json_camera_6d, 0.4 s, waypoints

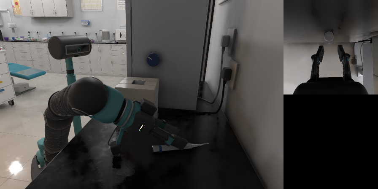R 86 105 447, 85 43 31, -16 -34 93, 42. Camera 1242, 1 -94 -35
{"arm": {"position": [0.086, 0.105, 0.447], "rotation": [-0.508, 0.834, 0.217, -0.164, -0.340, 0.926], "gripper": 0.042}}

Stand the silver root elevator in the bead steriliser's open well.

{"arm": {"position": [0.088, 0.123, 0.454], "rotation": [-0.529, 0.820, 0.217, -0.152, -0.343, 0.927], "gripper": 0.038}}
